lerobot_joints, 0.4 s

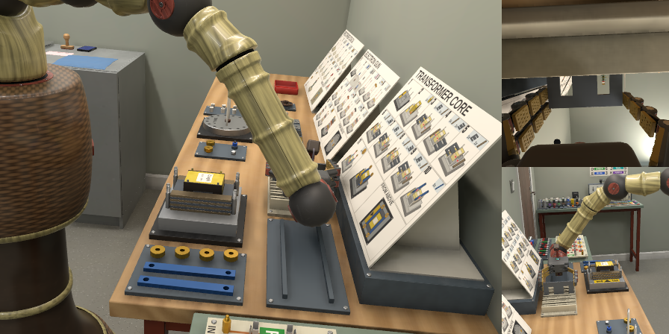R joints 48 80 5 57 65 96 34, 636 -306 68, 42 89 -18, -91 42 0, 120. Torso joints 303. Base. Camera 113 -1156 498, 39 83 -41, 92 -39 9
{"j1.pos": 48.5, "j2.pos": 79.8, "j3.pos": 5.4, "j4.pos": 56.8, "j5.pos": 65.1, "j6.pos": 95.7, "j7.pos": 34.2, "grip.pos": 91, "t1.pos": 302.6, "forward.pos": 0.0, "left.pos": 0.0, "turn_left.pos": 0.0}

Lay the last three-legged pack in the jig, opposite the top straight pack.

{"j1.pos": 48.4, "j2.pos": 77.9, "j3.pos": 5.6, "j4.pos": 58.3, "j5.pos": 65.2, "j6.pos": 95.7, "j7.pos": 34.4, "grip.pos": 83, "t1.pos": 302.6, "forward.pos": 0.1, "left.pos": 0.1, "turn_left.pos": 0.0}
